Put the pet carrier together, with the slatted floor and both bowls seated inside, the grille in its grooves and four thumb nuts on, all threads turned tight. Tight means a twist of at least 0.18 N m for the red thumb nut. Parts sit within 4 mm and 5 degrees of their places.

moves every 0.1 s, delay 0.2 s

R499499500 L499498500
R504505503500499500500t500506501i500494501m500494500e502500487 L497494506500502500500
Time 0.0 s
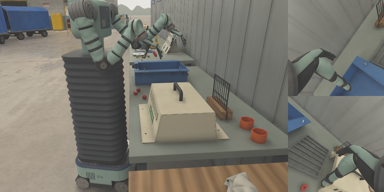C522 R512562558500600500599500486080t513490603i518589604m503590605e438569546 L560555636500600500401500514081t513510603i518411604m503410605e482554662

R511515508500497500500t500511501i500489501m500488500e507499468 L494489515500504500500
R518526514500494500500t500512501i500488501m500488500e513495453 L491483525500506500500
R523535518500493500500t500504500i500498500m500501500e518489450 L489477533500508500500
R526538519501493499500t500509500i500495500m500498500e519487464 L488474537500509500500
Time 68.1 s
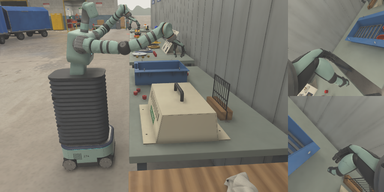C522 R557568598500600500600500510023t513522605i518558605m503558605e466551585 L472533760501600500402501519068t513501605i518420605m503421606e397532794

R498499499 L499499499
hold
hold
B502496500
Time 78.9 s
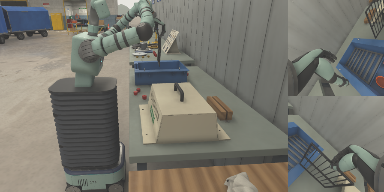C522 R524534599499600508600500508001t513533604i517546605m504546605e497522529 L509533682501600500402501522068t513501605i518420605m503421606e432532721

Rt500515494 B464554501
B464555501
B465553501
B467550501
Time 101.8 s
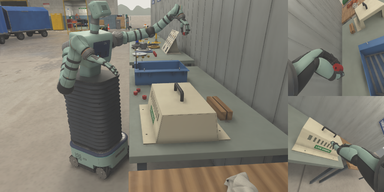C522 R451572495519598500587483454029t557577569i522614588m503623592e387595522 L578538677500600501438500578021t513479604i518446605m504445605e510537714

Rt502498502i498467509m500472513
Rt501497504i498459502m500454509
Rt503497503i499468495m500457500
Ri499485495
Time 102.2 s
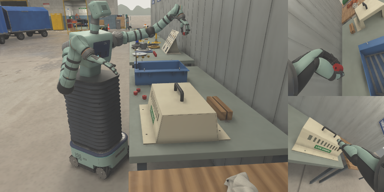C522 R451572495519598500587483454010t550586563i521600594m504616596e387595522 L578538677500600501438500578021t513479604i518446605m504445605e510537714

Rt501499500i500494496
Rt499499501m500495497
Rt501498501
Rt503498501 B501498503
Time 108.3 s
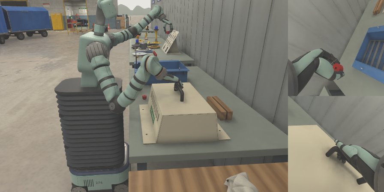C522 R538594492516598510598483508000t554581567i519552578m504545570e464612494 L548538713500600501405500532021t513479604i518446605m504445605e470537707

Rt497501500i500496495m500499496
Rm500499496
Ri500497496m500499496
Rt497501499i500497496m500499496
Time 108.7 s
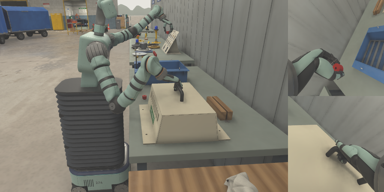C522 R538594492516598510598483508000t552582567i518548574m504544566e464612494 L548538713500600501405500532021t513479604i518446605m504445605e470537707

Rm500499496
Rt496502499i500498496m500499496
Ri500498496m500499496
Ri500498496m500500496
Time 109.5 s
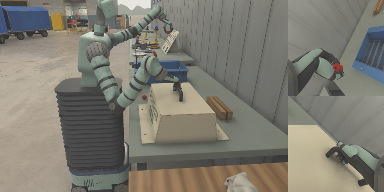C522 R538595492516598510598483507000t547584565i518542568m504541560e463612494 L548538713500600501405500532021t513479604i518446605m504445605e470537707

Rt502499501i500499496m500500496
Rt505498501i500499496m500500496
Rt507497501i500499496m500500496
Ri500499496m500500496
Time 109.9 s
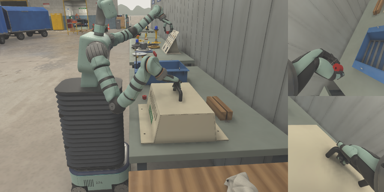C522 R538595492516598510598483507000t548584566i518540565m504540558e463612494 L548538713500600501405500532021t513479604i518446605m504445605e470537707

Rt503498501i500499496
Ri500499496m500500496
Ri500499496
Ri500499496m500501496
Ri500499496m500501496
R499493501500500498500i500499496 L494499505500499500500
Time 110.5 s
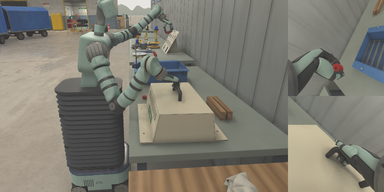C522 R538595492517598511598483507000t554581566i518538561m504538555e463612494 L548538713500600501405500532021t513479604i518446605m504445605e470537707

R500488501501500495500i500500496m500501496 L488498513500497500500
R501484501502500492500i500500496m500501496e507501507 L480498522500495500500
R501482501502500491500i501500496e508502509 L474498529499494500500
R500479501502500491500i501500496m500501496e507501507 L471499534499493500500
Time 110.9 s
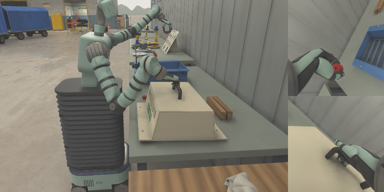C522 R539592492522597512597477507000t554581567i518536559m504538552e464612495 L545538717500600501404500529021t513479604i518446605m504445605e468537709

R500480502502500492500i500500496e506500506 L469499536500493500500
R501482501502500492500i500500496m500501497e505501507 L470498535500493500500
R501483501502500491500i500500496m500501497e505501507 L472498532500493500500
R501477501502500493500i500500496m500501497e508498501 L476499527500494500500
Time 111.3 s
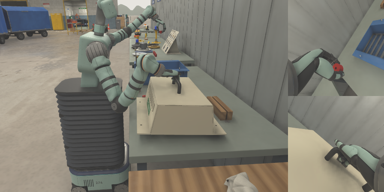C522 R540585493534593516593464506000t554581567i519535556m504537550e466613498 L532538731500600500402500519021t513479604i518446605m504445605e457537715

R500469501502500495500i500500496m500501497 L481499521500495500500
R499459500501500497500i500500496m500501497 L487498513
R498450500m500501497e519470469 L493498505
R498445502i500501496m500502497e520462466
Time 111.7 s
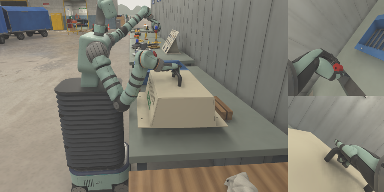C522 R541577494543588519589455504000t554581567i519534554m504536548e469611498 L523538741500600500401500511021t513479604i518446605m504445605e448536718

R498443505500499500500i500501496e518457465
R496448514500496500500e515458470 Lt502487497
R494455527500492501500e513462477
R493466539500489501500e513471487
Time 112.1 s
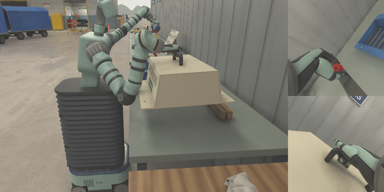C522 R541552496544588520589454506000t554581567i518533552m504536546e477595484 L522538742500600500401500510021t513479604i518446605m504445605e447536718

R492479547500487500500i501501497e513482498
R491488551500486500500e514490505
R492492552501486501500e516492509
R492493552501486501500e518493512
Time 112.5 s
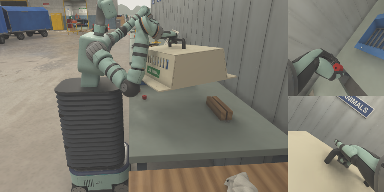C522 R538541514540588527587455521000t554581567i518532551m504536546e483582478 L522538742500600500401500510021t514479604i518446605m504445605e447536718

R492493553501486500500e519494516
R492492553501486500500e521494520
R491492552500485500500e523494523
R491493552500485500500e523495527
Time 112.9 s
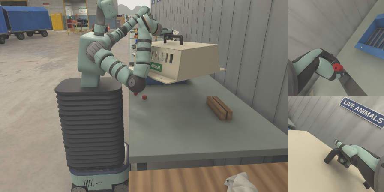C522 R535540534534588534581455537000t554581567i519532551m504536545e490578483 L522538742500600500401500510021t514479604i518446605m504445605e447536718

R492493553501486500500e523496531
R493492553501486500500e522496535
R492492552500485500500e521497537
R492492552500485500500e519497541 L498498499
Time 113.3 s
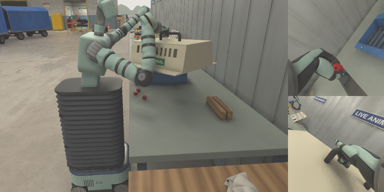C522 R531538561524588541570455555000t554581567i519532551m504536545e499575495 L522538743500600500401500510021t514479604i518446605m504445605e447536718

R492493553500485500500e516499544
R492492553501485500500
R492492552501485499500
R492493552501485499500e506499547
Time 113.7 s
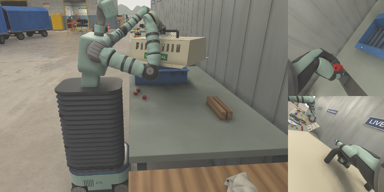C522 R528537581515588544559456568000t554581567i519532551m504536545e507573512 L522538743500600500401500510021t514479604i518446605m504445605e447536718

R492493552501485500500e503499550
R492492553500486500500e501496549
R491492553500486499500e501490540 Lt500487497
R491492553501485499500e502483527
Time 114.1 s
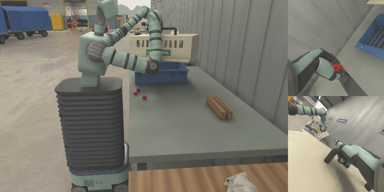C522 R524535608503588547540456580000t554581567i519532551m504536545e509571532 L522538743500600500401500510021t514479604i518446605m504445605e447536718

R492492552501485499500e503477520
R492492552501486499500e502473520
R492492552501486499500e500470523
R492492552501486499500e496468526
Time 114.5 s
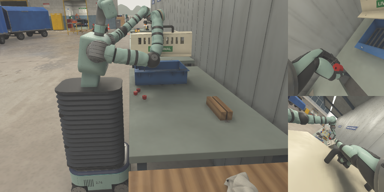C522 R520533631493589546522457587000t554581567i519532551m504536545e510563545 L522538743500600500401500510021t513479604i518446605m504445605e447536718

R492492551501486499500e492466530
R493492544502488499500e490469532
R494493534502491499500e487479530
R495495521501494499500e488488523
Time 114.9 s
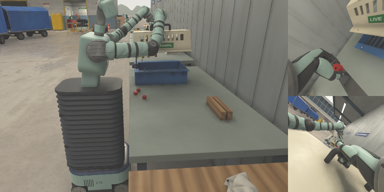C522 R517532652484589543505457590000t554581567i519532551m504536545e508548557 L522538743500600500401500510021t513479604i518446605m504445605e447536718

Re493496512
R497496500
hold
hold
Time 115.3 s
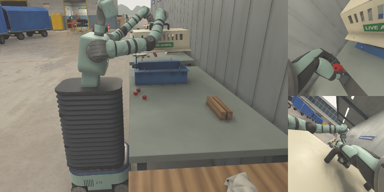C522 R515531662480588543497456590000t554581567i519532551m504536545e504543565 L522538743500600500401500511021t513479604i518446605m504445605e447536718

hold
hold
R496496497 L497498498
hold
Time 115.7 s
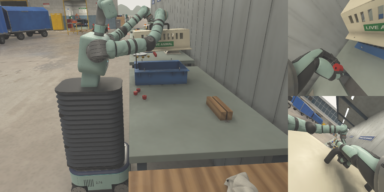C522 R515531662480588543496455589000t554581567i519532551m504536545e504543566 L522538743500600500401500511021t513479604i518446605m504445605e447536718

hold
hold
hold
R500502498501502500500
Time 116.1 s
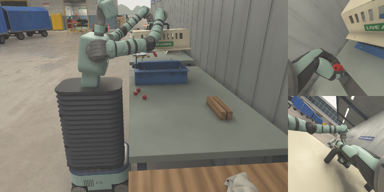C522 R515531662480588543496455589000t554581567i519532551m504536545e505543565 L522538743500600500401500511021t513479604i518446605m504445605e447536718

R501509497503503501500
R501512496504503501500
R500511496503502501500
R499505497
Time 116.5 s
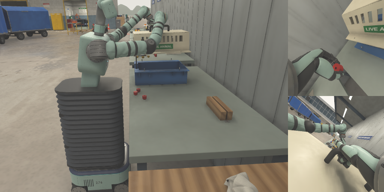C522 R515535662480586547500452588000t554581567i519532551m504536545e505547564 L522538743500600500401500511021t513479604i518446605m504445605e447536718

hold
hold
hold
hold
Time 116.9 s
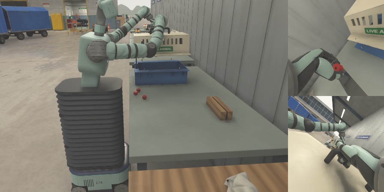C522 R516538662480585549501451587000t554581567i519532551m504536545e506552562 L522538743500600500401500511021t513479604i518446605m504445605e447536718

R499495497
R499495496
hold
hold
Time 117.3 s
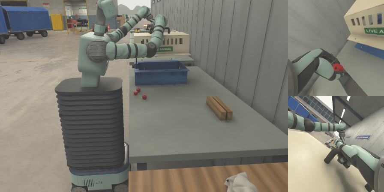C522 R516538662480585549501451587000t554581567i519532551m504536545e506552562 L522538743500600500401500511021t513479604i518446605m504445605e447536718

hold
R498500500499501500500
R497504501
R497506500e500502498
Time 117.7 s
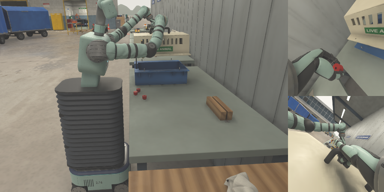C522 R516538662480585549502451587000t554581567i519532551m504536545e506552562 L522538743500600500401500511021t513479604i518446605m504445605e447536718

R497506498e501501496
R498506497e501501496
R498506497e501501496
Re500500499
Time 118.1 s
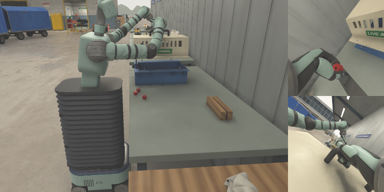C522 R516542662480585548502451587000t554581567i519532551m504536545e506553561 L522538743500600500401500511021t513479604i518446605m504445605e447536718

hold
R498496498
R498496498499500500500
hold
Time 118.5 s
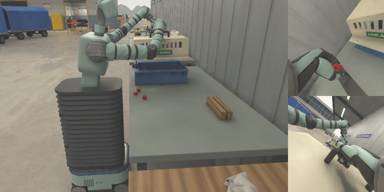C522 R516544662480585548502451587000t554581567i519532551m504536545e507554560 L522538743500600500401500511021t513479604i518446605m504445605e447536718

hold
R499505497
R499513497499499499500
R499516498
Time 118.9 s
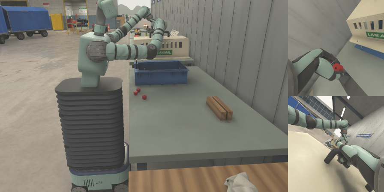C522 R515545662480585548502451587000t554581567i519532551m504536545e507554560 L522538743500600500401500511021t513479604i518446605m504445605e447536718

R498515498
R498514498499500499500
R498513498
R498506497
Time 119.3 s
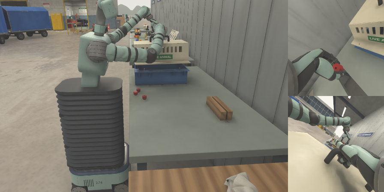C522 R516554662480586547501452588000t554581567i519532551m504536545e506560559 L522538743500600500401500511021t513479604i518446605m504445605e447536718

R499499497
hold
hold
hold
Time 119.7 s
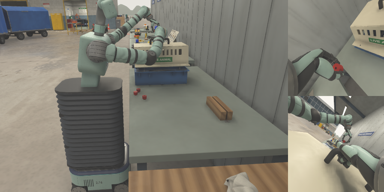C522 R516558662480586547501452588000t554581567i519532551m504536545e506563558 L522538743500600500401500511021t513479604i518446605m504445605e447536718

R497497498500500500500
R497500498501500500500
R498501498
R498501498
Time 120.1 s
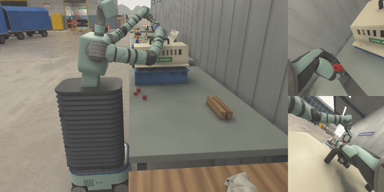C522 R516558662480586547501452588000t554581567i519532551m504536545e506563558 L522538743500600500401500511021t513479604i518446605m504445605e447536718

R498501497
R498501497
R499501498
R499501498
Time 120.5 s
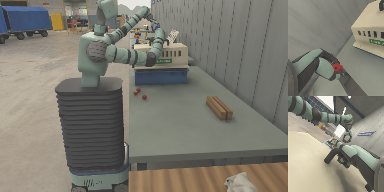C522 R515560662480585548502451587000t554581567i519532551m504536545e505566558 L522538743500600500401500511021t513479604i518446605m504445605e447536718

R498501498
R498501498
R499502498
R499502498
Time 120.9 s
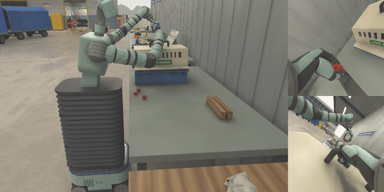C522 R515563662480585548501451587000t554581567i519532551m504536545e505567558 L522538743500600500401500511021t513479604i518446605m504445605e447536718

R498501497
R498500497
hold
R499497498
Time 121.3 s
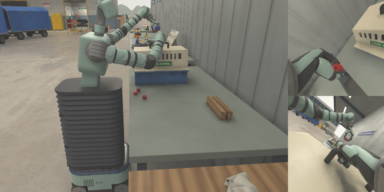C522 R515565662480585548502451587000t554581567i519532551m504536545e504569557 L522538743500600500401500511021t513479604i518446605m504445605e447536718

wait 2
R500498498
R501498498
R500498499
R499498501
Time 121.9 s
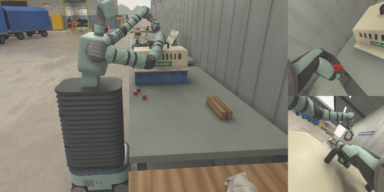C522 R516565662480585548501451587000t554581567i519533551m504536545e504569557 L522538743500600500401500511021t513479604i518446605m504445605e447536718

R497498501
R496498499
R496498497
R497498496
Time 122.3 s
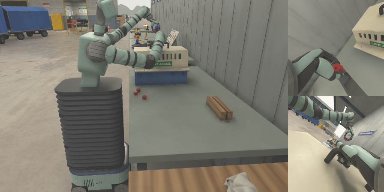C522 R516565662480585548502451587000t554581567i519533551m504536545e504569558 L522538743500600500401500511021t513479604i518446605m504445605e447536718

R498498496
R500498496
R501498497
R502498499
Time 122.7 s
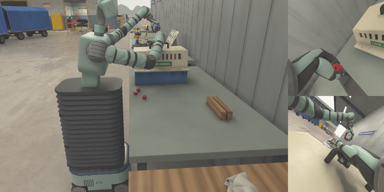C522 R515565662479586548501452588000t554581567i519533551m504536545e505569557 L522538743500600500401500511021t513479604i518446605m504445605e447536718

R501497499
R498497499
hold
hold
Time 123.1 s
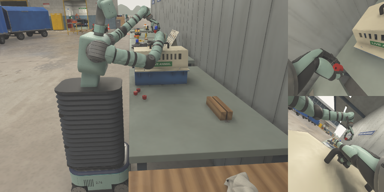C522 R516565662480586548501452588000t554581567i519533551m504536545e504569557 L522538743500600500401500511021t513479604i518446605m504445605e447536718

R498497499
hold
hold
hold
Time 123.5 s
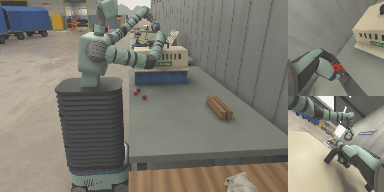C522 R515565662480585548501451587000t554581567i519533551m504536545e504569557 L522538743500600500401500511021t513479604i518446605m504445605e447536718

R499496499
hold
R498496498
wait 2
R498498498501500500500i500501497m500502498
Ri500501508m500499509
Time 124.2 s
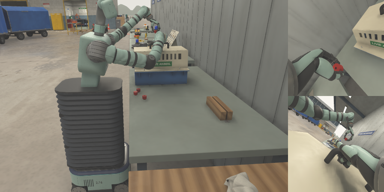C522 R515565662480585548501451587000t554581567i519533551m504536545e504569557 L522538743500600500401500511021t513479604i518446605m504445605e447536718

Ri499512526m500506530
R499499499i500533536m500529546
Ri499532525m500536537
Ri500522510m500527518
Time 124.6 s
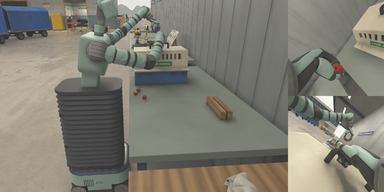C522 R515565662479585549502450587000t554581567i519532555m504534550e504569557 L522538743500600500401500511021t513479604i518446605m504445605e447536718

R499499499i502511503m500513504
Ri501505502m500506501
Rt500499500
Rm500502500
